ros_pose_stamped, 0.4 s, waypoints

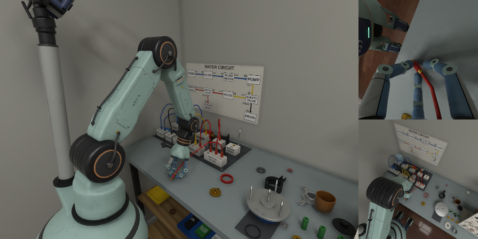R 294 57 23, -40 3 -92, 92 -5 -40, 24, tips 0 -20 147, 17 10 147, -17 10 146. Base. Camera -153 -513 590, 61 70 -38, 74 -67 -5
pose: {position: {x: 0.2939, y: 0.0570, z: 0.0232}, orientation: {x: -0.711, y: -0.673, z: 0.138, w: 0.151}}
gripper: {position: 0.0238}
thumb: {thumb_x: 0.0000, thumb_y: -0.0198, thumb_z: 0.1467}
index: {index_x: 0.0174, index_y: 0.0102, index_z: 0.1468}
middle: {middle_x: -0.0172, middle_y: 0.0096, middle_z: 0.1464}
base: {forward: 0.0000, left: 0.0000, turn_left: 0.000}

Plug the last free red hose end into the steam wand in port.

pose: {position: {x: 0.2943, y: 0.0568, z: 0.0208}, orientation: {x: -0.700, y: -0.680, z: 0.147, w: 0.161}}
gripper: {position: 0.0222}
thumb: {thumb_x: 0.0000, thumb_y: -0.0173, thumb_z: 0.1467}
index: {index_x: 0.0148, index_y: 0.0086, index_z: 0.1468}
middle: {middle_x: -0.0152, middle_y: 0.0086, middle_z: 0.1464}
